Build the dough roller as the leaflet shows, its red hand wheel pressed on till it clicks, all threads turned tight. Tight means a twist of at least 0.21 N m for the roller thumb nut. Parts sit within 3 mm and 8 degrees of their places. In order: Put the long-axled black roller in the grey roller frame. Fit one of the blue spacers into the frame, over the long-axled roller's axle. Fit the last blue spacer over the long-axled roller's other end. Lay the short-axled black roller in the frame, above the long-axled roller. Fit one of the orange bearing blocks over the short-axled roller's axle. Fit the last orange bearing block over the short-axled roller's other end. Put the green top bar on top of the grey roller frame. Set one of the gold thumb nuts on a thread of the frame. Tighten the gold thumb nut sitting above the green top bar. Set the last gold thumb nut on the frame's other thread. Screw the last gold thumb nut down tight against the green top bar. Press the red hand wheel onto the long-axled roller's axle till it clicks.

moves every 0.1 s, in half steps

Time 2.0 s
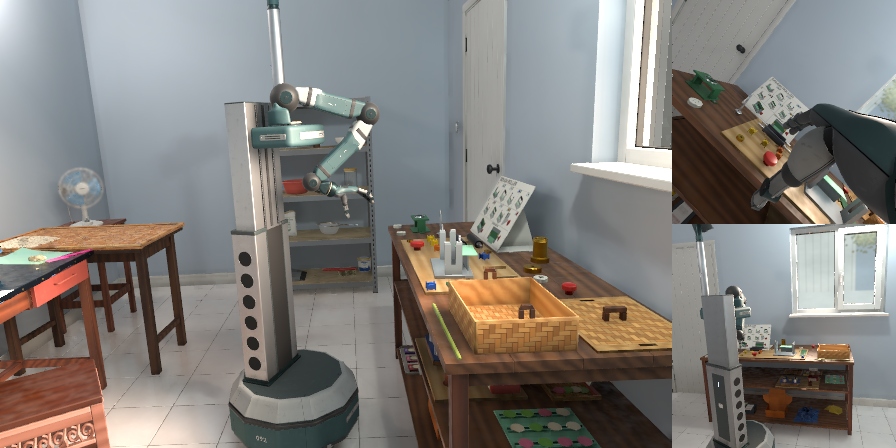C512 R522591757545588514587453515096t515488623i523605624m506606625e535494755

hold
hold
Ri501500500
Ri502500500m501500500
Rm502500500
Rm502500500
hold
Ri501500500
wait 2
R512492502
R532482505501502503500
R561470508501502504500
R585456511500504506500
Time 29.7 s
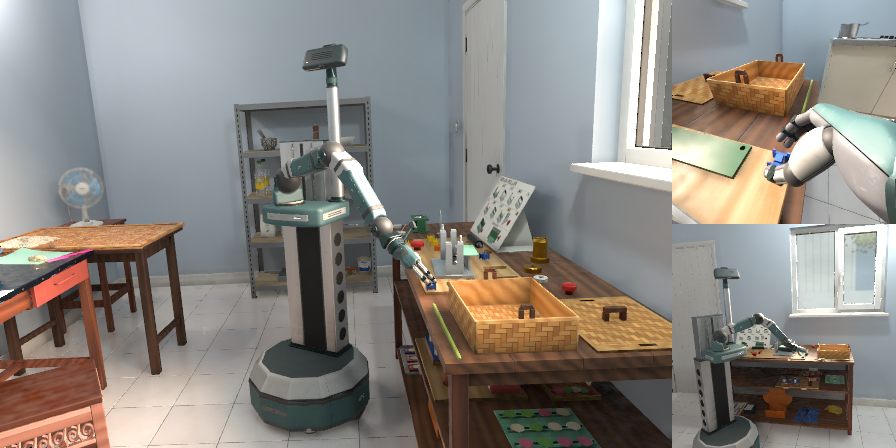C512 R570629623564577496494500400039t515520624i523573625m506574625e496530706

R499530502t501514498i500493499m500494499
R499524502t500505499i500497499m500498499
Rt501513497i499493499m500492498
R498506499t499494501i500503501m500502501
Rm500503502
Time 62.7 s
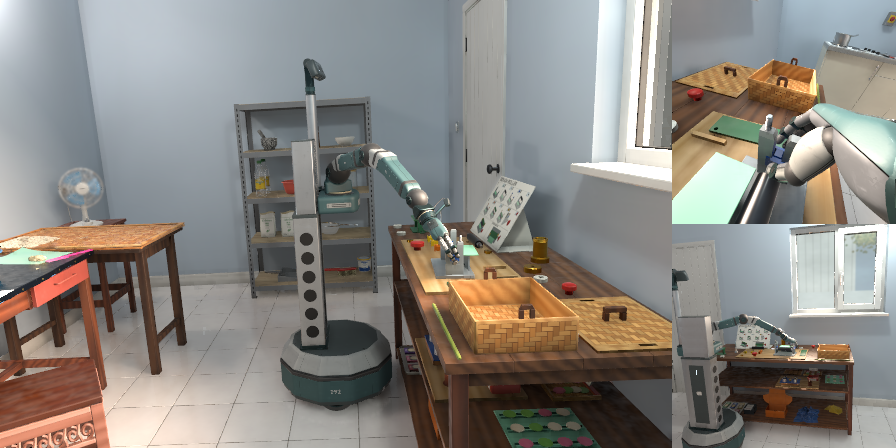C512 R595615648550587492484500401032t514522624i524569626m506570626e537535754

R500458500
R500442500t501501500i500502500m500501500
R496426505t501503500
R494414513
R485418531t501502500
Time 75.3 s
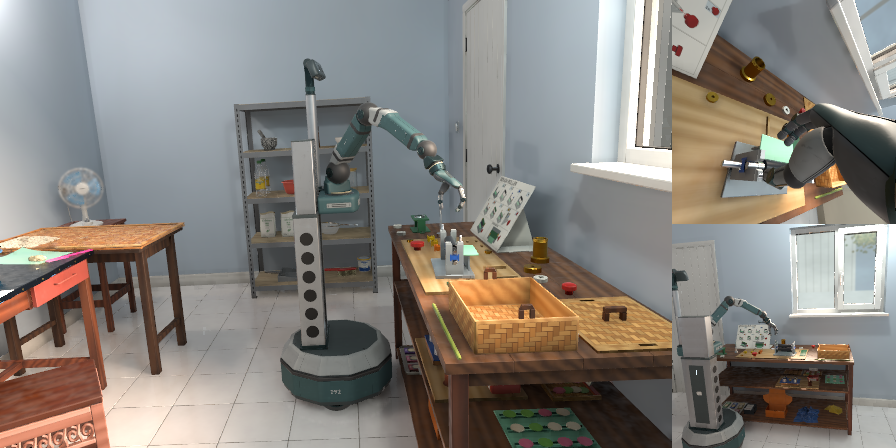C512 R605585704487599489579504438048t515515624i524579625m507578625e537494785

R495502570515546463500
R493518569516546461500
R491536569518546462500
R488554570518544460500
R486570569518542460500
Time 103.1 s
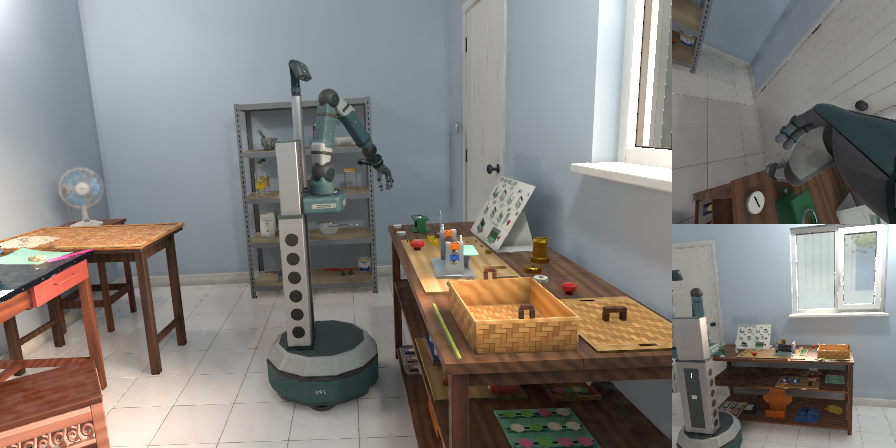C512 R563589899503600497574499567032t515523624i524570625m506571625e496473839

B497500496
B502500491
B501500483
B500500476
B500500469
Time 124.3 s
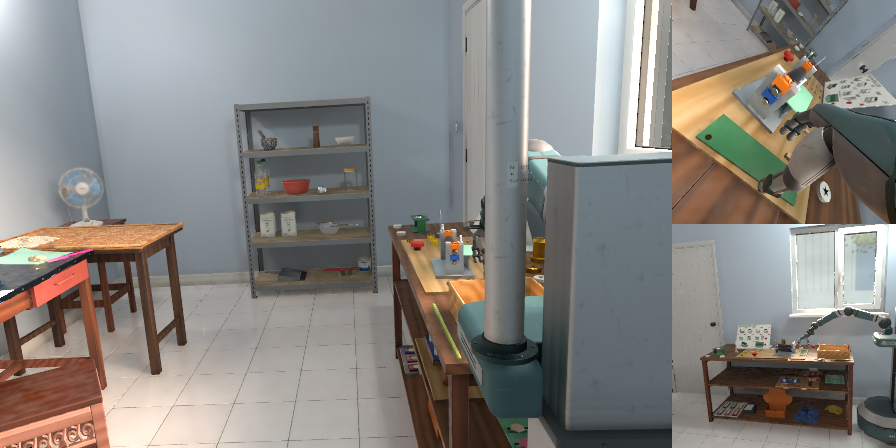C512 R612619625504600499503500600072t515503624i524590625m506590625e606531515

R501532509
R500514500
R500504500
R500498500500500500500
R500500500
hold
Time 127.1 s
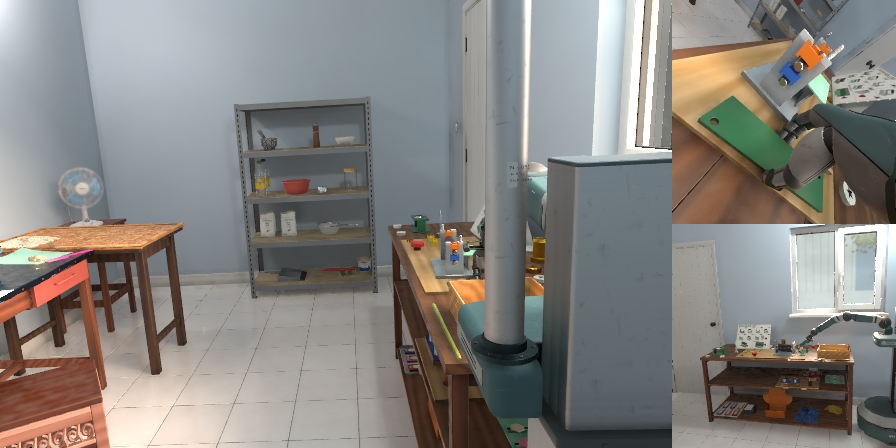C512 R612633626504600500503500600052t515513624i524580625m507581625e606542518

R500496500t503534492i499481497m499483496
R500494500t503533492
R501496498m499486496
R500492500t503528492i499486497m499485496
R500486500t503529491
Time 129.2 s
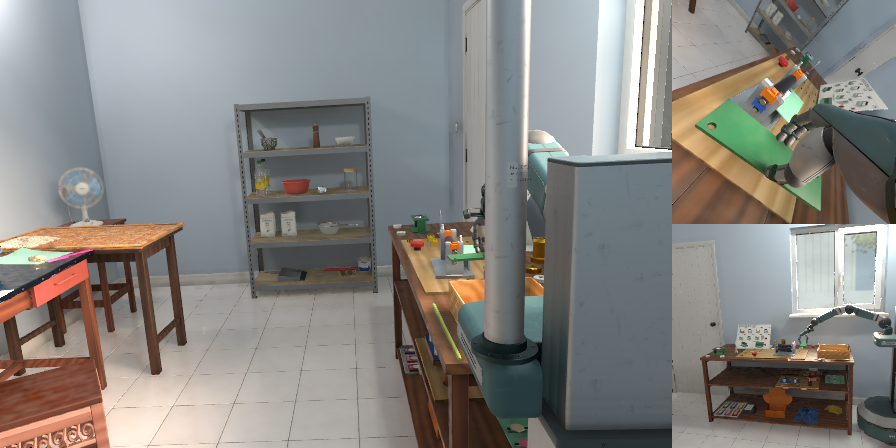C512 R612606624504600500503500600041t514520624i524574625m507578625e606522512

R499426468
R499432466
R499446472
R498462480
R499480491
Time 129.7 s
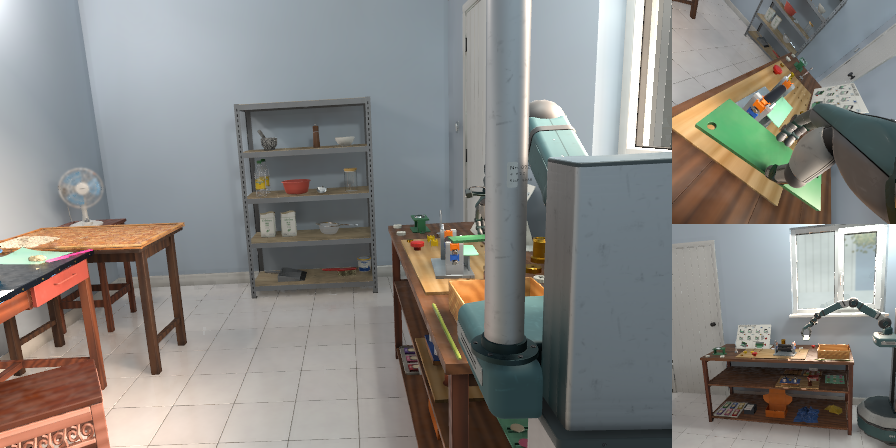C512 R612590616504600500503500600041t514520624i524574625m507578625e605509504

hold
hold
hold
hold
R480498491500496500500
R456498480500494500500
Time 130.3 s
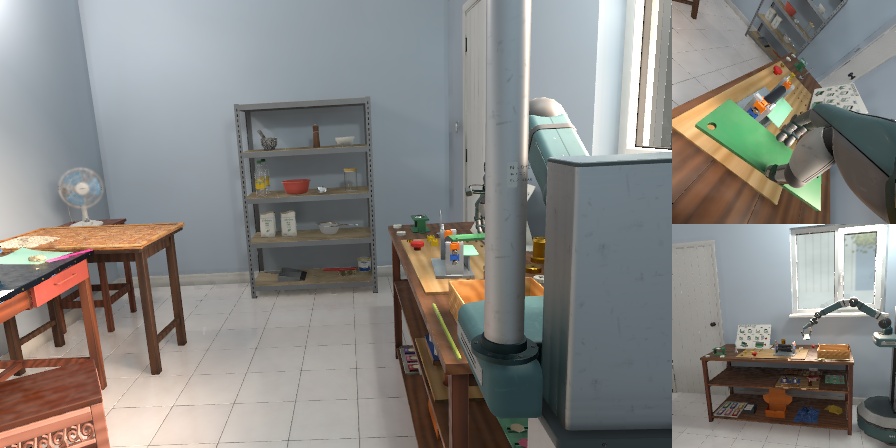C512 R610590615504600500502500600041t514520624i524574625m507578625e605507503

R428496469500490500500
R411496458500486500500
R397498449500484500500
R389498440500482500500
R388498433499482502500
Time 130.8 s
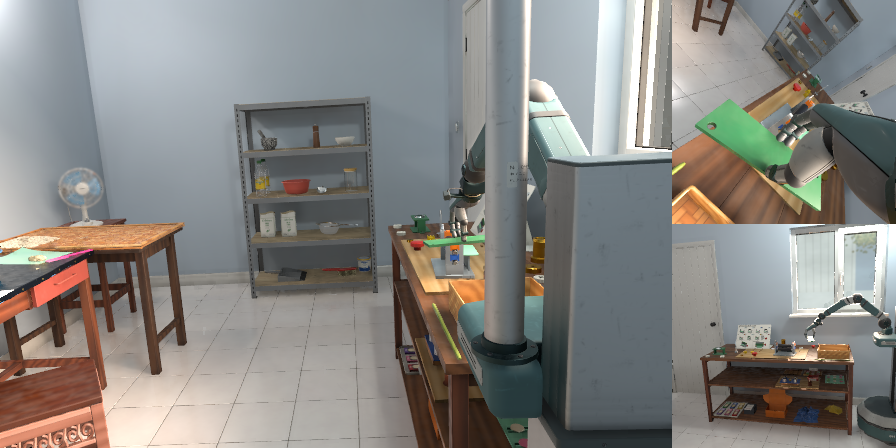C512 R587590604504600501489500599041t514520624i524574625m507578625e596498496

R391496430499482502500
R395498425499482502500
R399498420499482502500
R400498415499480502500
R404496412499480502500
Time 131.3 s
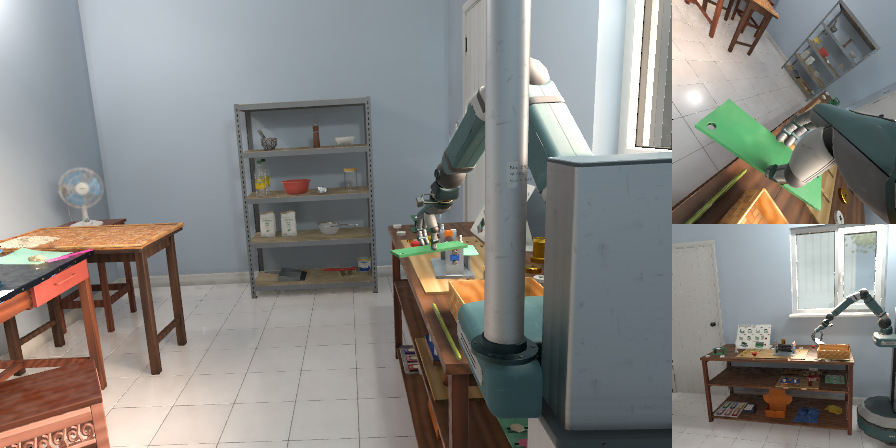C512 R560590584503600502473499596041t514520624i524574625m507578625e587489484

R409496409497480501500
R413498404497480501500
R418498400499480502500
R423498393499480502500
R429498388497478501500
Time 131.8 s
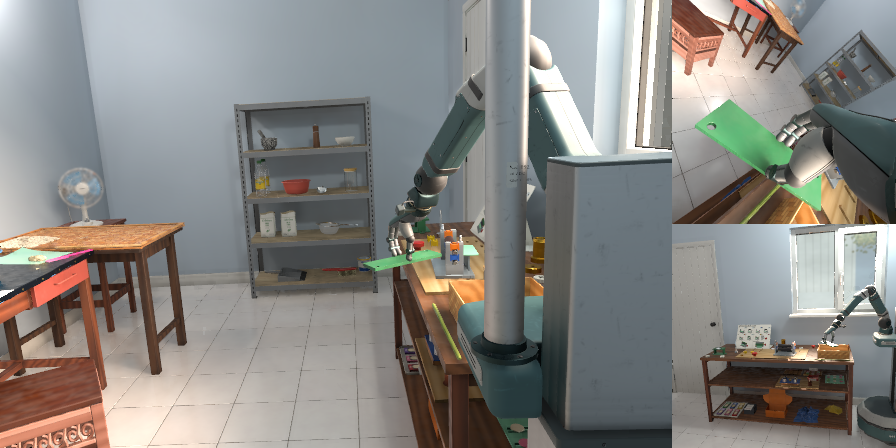C512 R538589558502600502456499590041t514520624i524574625m507578625e583482470

R433498388497478501500
R441496384497478501500
R446496380499478502500
R454498376499478502500
R460498376497476501500
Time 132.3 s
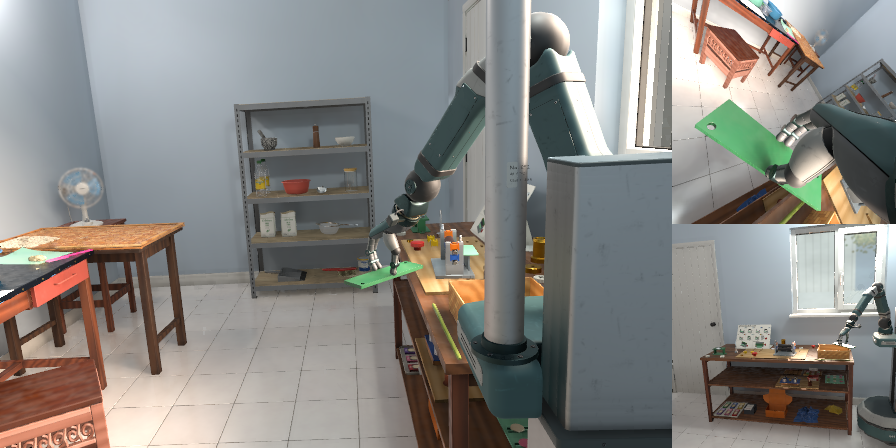C512 R525589528500600502438498579041t514520624i524574625m507578625e584476455

R470498386497478501500
R479498397497480501500
R485498421497486501500
R491498446497490501500
R495498471
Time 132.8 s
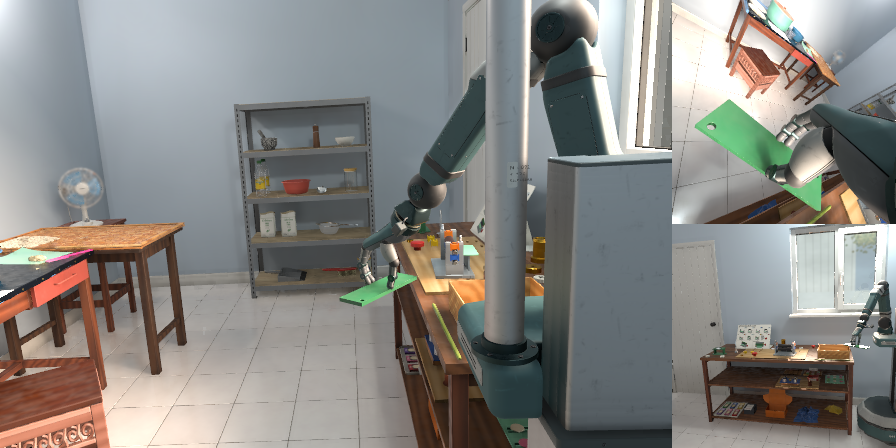C512 R520589505499600502427499568041t514520624i524574625m507578625e588473445

hold
R497498497
hold
hold
hold
hold
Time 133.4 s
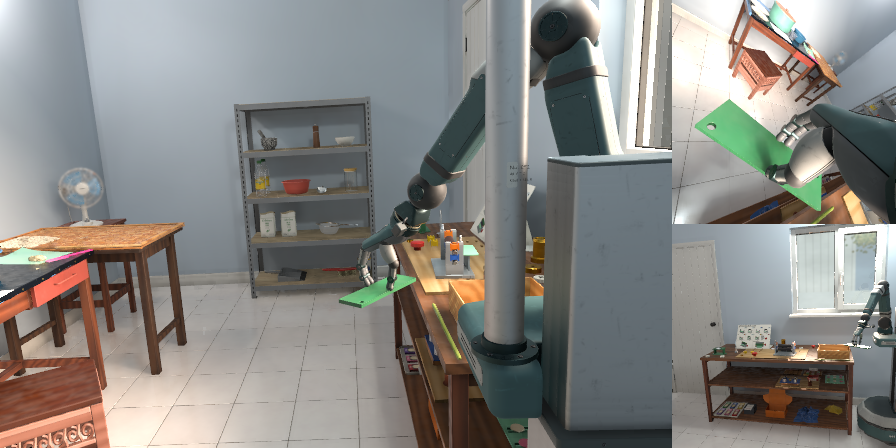C512 R520589503499600501427499568041t514520624i524574625m507578625e589473444

B499500497
B498500490
B497500482
B496500475
R502498501 B494500469
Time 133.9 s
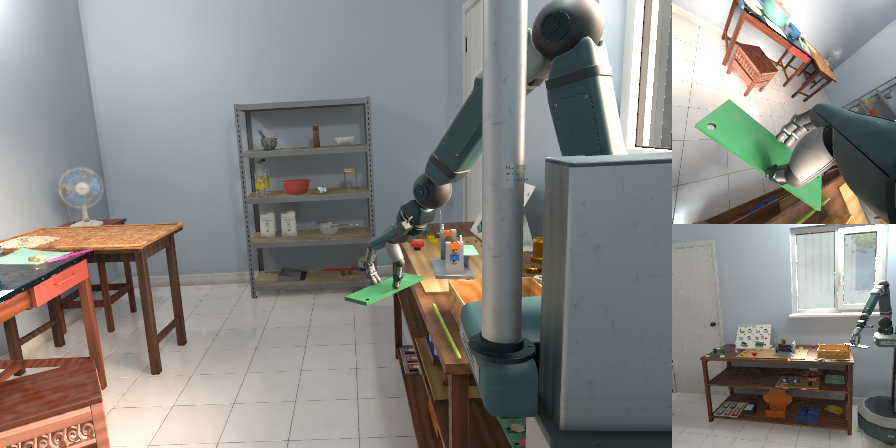C512 R524589506499600501431499572041t514520624i524574625m507578625e590473443

R502498501 B493500462
B492500455
B491500449
B489501444
B488501439
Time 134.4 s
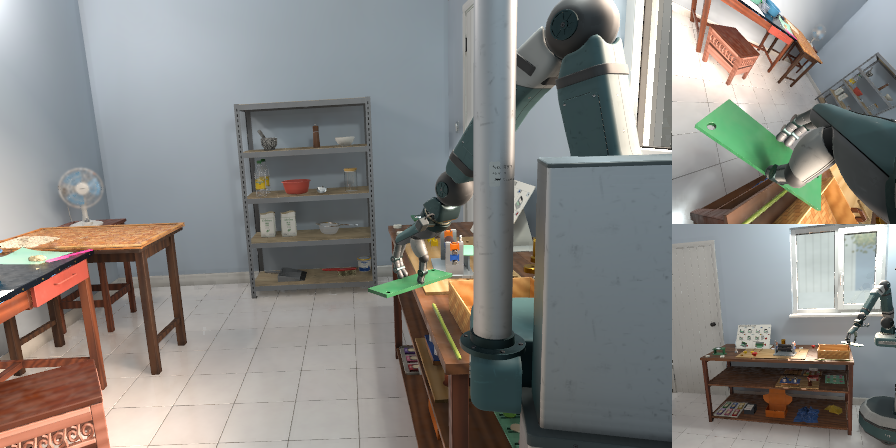C512 R541589513500600501445499584041t514520624i524574625m507578625e593473440

B488501434
R502498501 B487501430
B486501426
B486501422
B486501419
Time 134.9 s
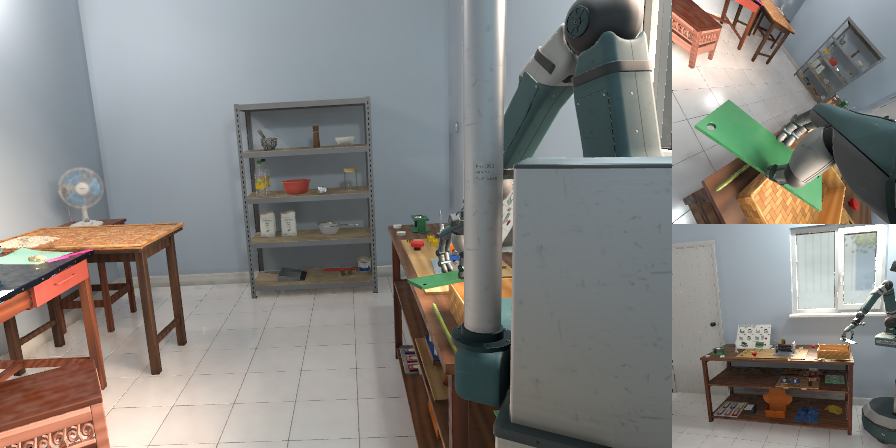C512 R567589518500600501470499595041t514520624i524574625m507578625e598473434

R502498501500500500500 B485501417
B484501415
B484501414
B484502413
B484502414
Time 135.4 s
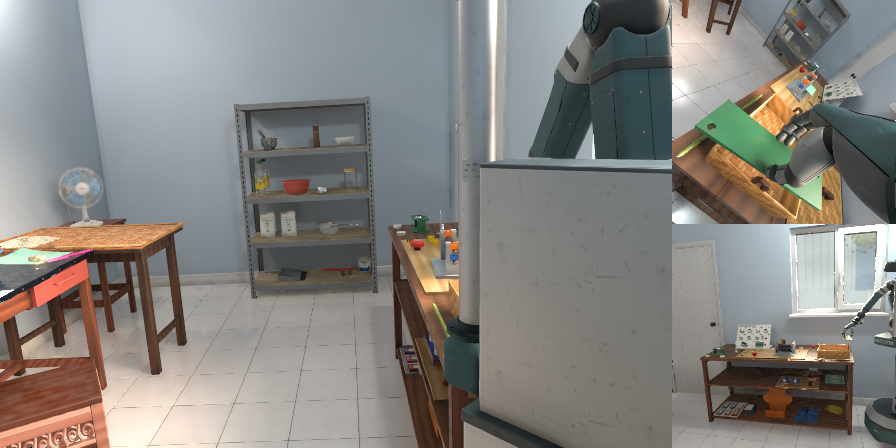C512 R598589515500600501501499600041t514520624i524574625m507578625e600473425

B484502415
B484501417
B485501419
B486501420
B486501422
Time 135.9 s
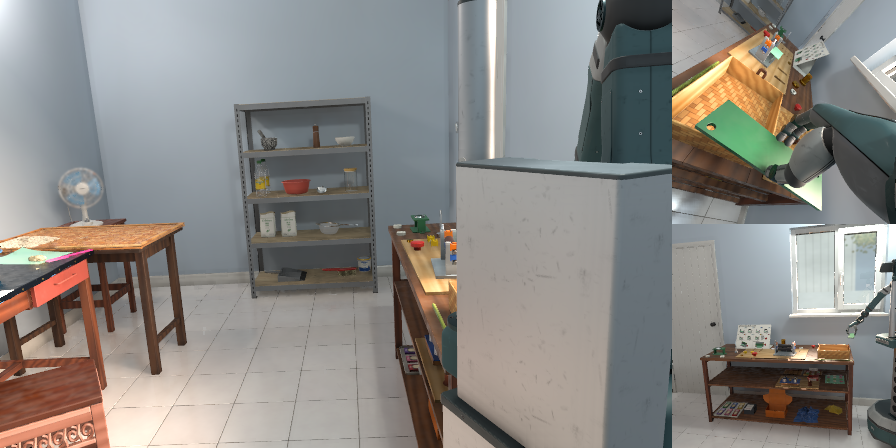C512 R625589503501600501531499595041t514520624i524574625m507578625e600473416

B486501426
B487501431
B488501436
B489501440
B490501446
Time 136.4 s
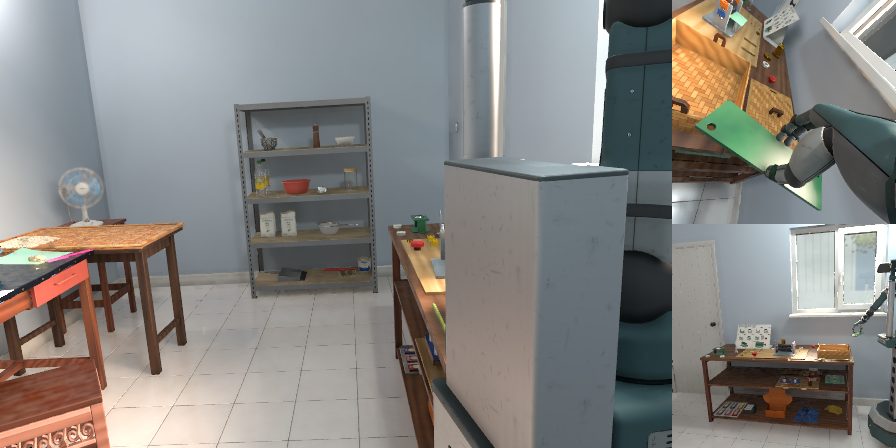C512 R643589487501600501553499585041t514520624i524574625m507578625e598473409

R500498500 B491501452
B493501458
B494501464
R500498500 B495501471
B496501478
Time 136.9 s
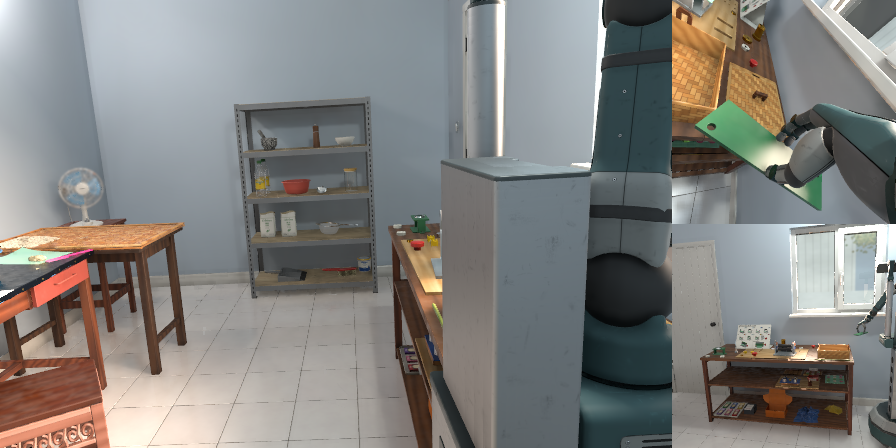C512 R652589477501600501564499577041t514520624i524574625m507578625e596473405

B497501486
R500500500 B499501493
B498501496
B495501493
B489501486
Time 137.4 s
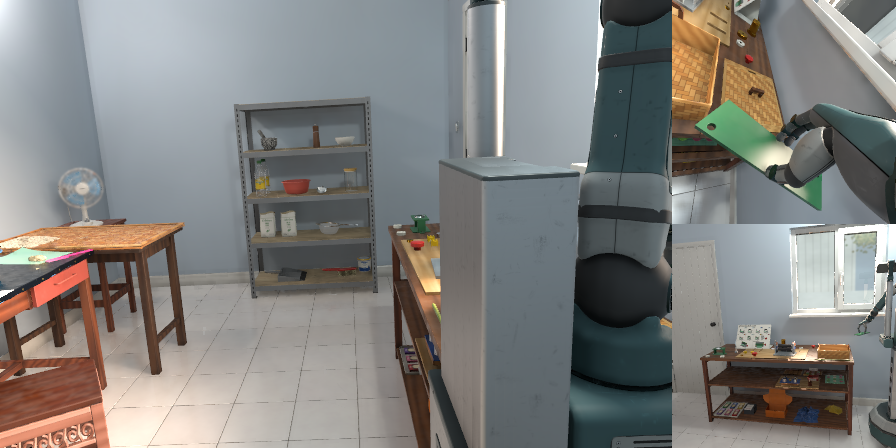C512 R653589475501600501567499575041t514520624i524574625m507578625e595473405

R498496499 B484501480
B478501475
B473501470
B468501464
B463502458
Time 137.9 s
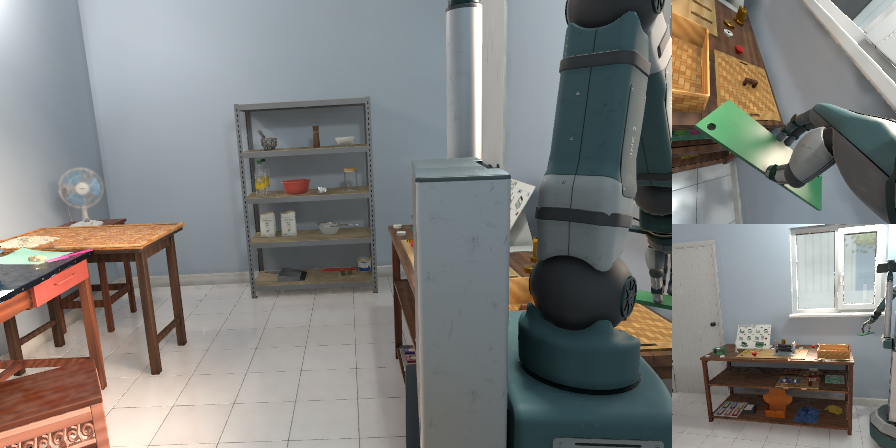C512 R648589465501600501575499566041t514520624i524574625m507578625e584473403

R501498498 B458502451
B454502446
B451503441
B447503434
B443504430
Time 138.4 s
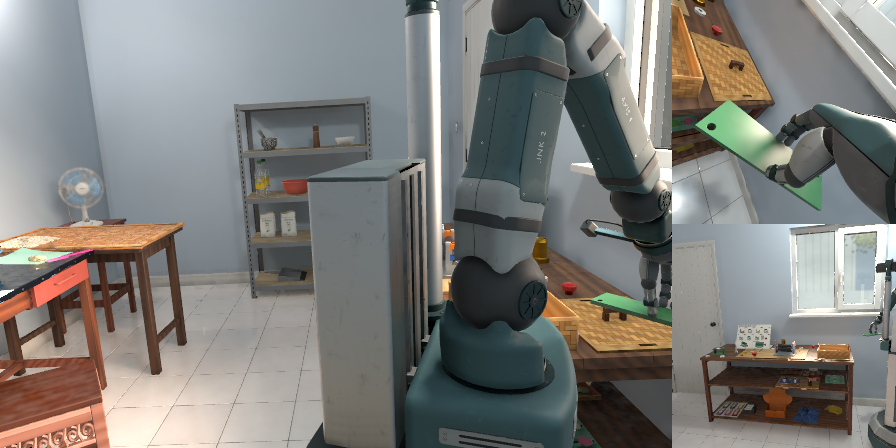C512 R636589449501600500588499547041t514520624i524574625m507578625e561473403

B441504427
B438505423
B436505421
B434505419
R498498499 B433505418
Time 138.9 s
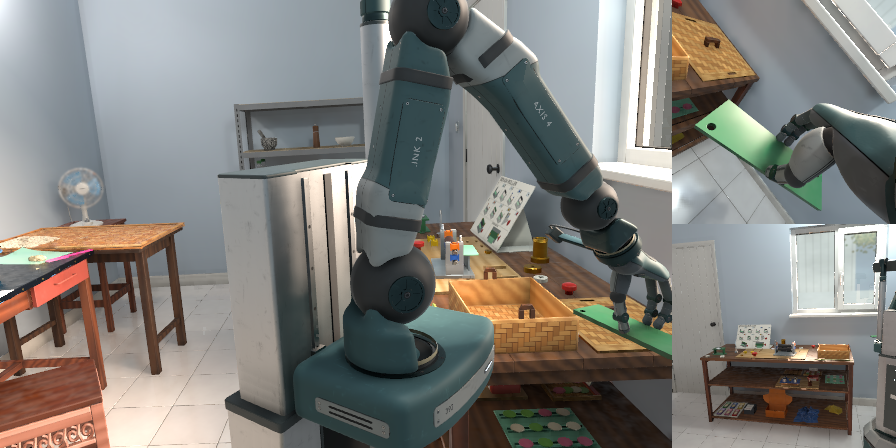C512 R616589433501600500598499519041t513520624i524574625m507578625e531473411

B432505416
B432506415
B433506415
B433506417
B434505420
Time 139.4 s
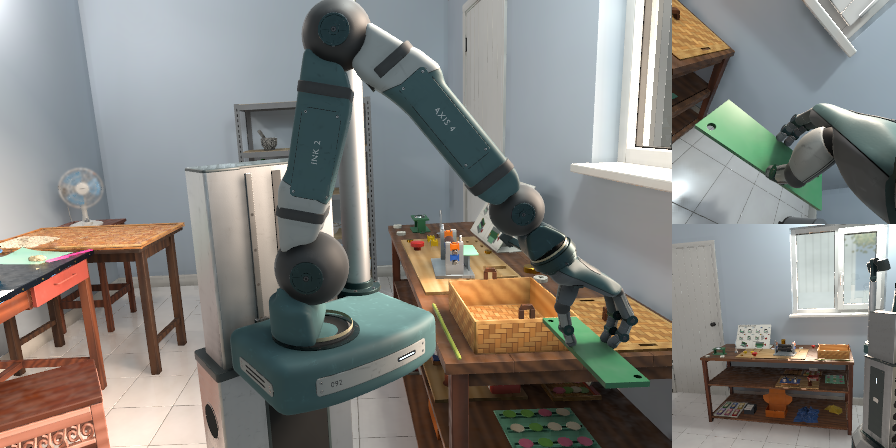C512 R590589423501600500599499487041t513520624i524574625m507578625e502473429

B435505421
B437505422
B439505425
B442504430
B445504435
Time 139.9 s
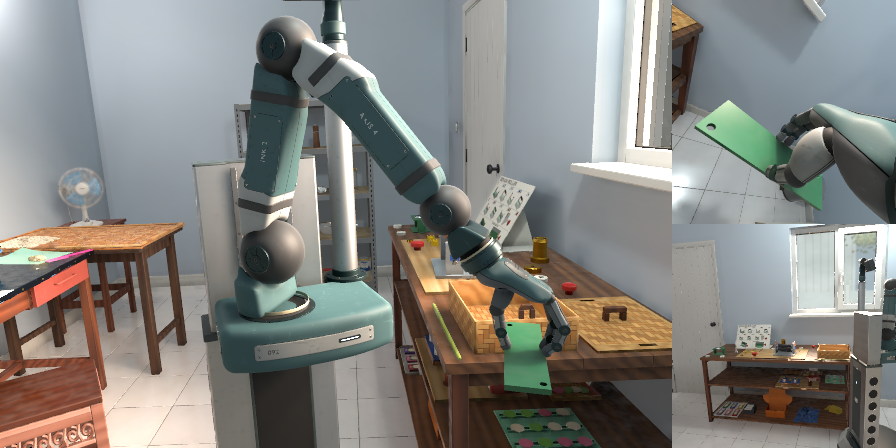C512 R566589422501600499591499459041t513520624i524574625m507578625e483473454

B448503438
B452503443
R500498500 B457503448
B461502454
B465502461
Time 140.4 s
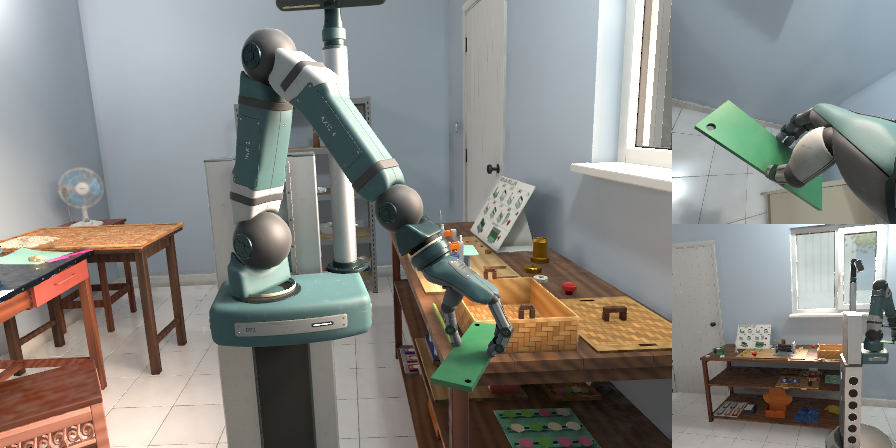C512 R548589425501600499581499441041t513520624i524574625m507578625e473473475

R502498501 B470501466
B475501473
B481501480
B486501485
R500498500 B491500491
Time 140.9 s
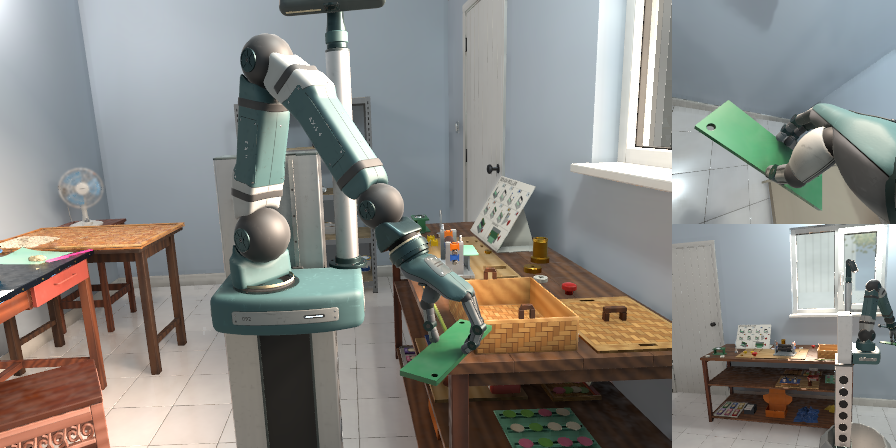C512 R541589429501600499575499434041t513520624i524574625m507578625e470473486

B496500496
hold
hold
hold
hold
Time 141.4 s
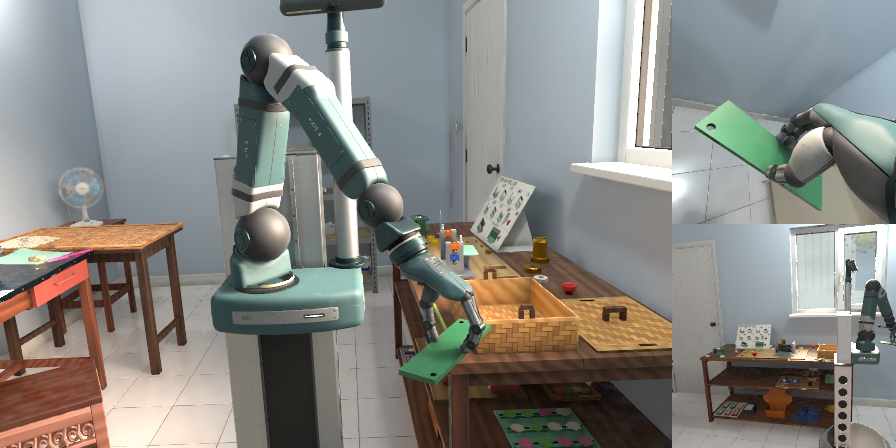C512 R541589429501600499575499434041t513520624i524574625m507578625e470473487

hold
hold
hold
hold
B499500500
B495500501
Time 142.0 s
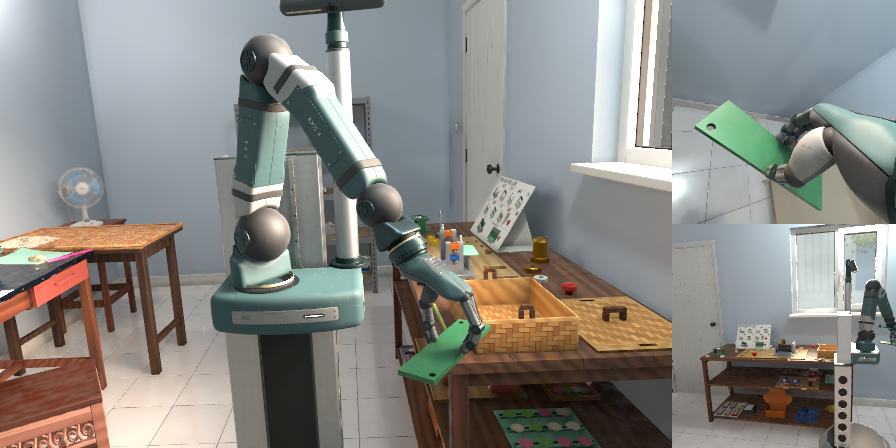C512 R540589429501600499575499433041t513520624i524574625m507578625e470473487

B488500502
B481500504
B476500506
B470500508
B464499509
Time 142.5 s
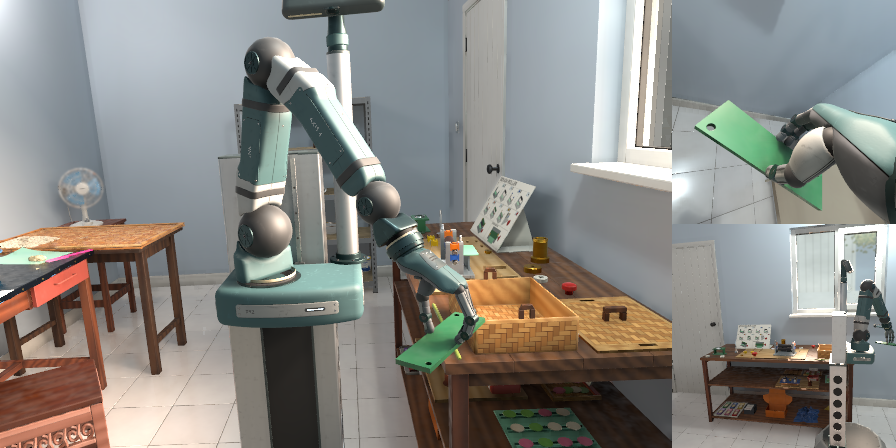C512 R541589439501600499575499433041t513520624i524574625m507578625e471473497

B459499509
B454499508
B449499507
B444499508
B440499508
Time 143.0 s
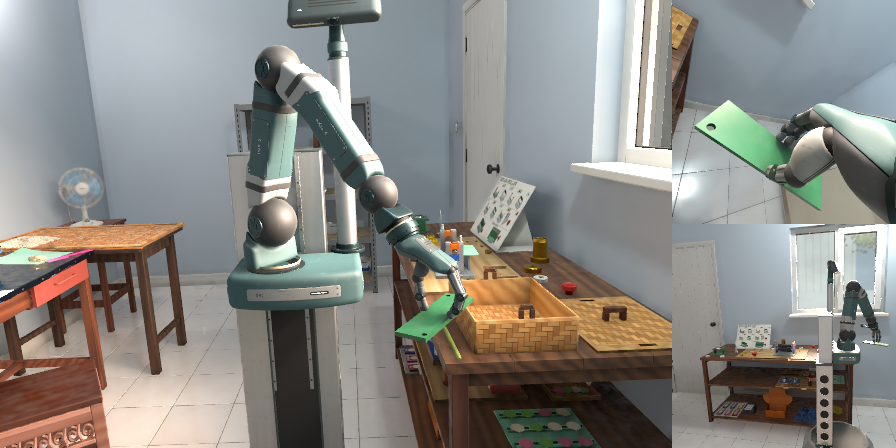C512 R543589467501600499576499435041t513520624i524574625m507578625e472473523

B437499508
B433499508
B430499507
B428499507
B427499507
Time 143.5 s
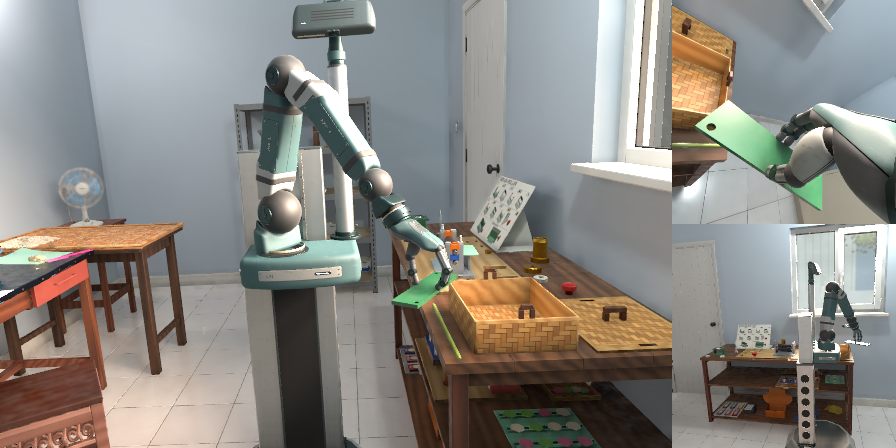C512 R546589505501600499578499438041t513520624i524574625m507578625e472473559

B425499507
B425499507
B425499507
B425499507
B425499507
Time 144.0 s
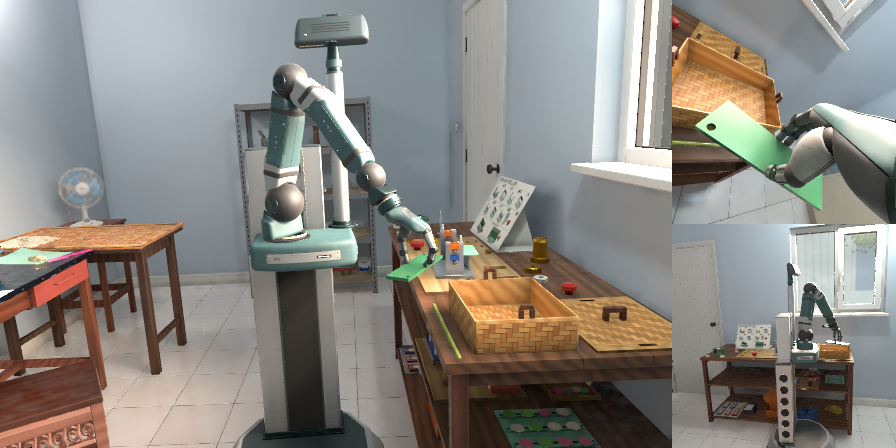C512 R546589547501600499580499440041t513520624i524574625m507578625e472473599

B427499507
B429499507
B431499506
B434499506
B438499505
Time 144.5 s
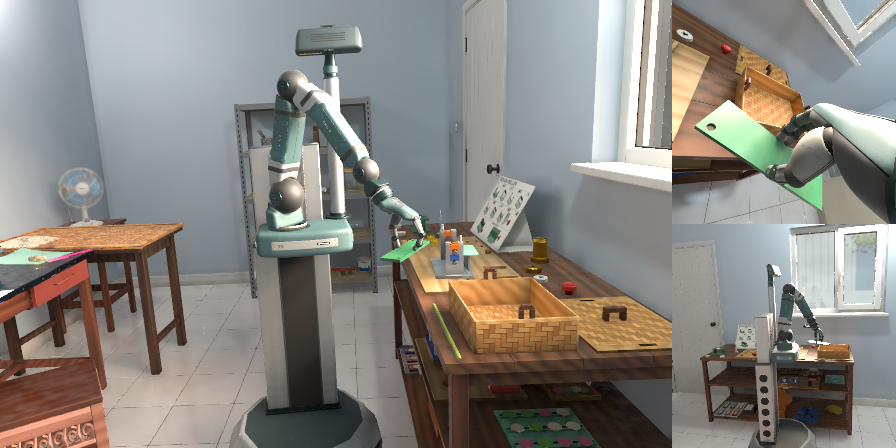C512 R546589587501600499582499442041t513520624i524574625m507578625e470473637

B441499505
B445499504
B450500504
B456500503
B460500504
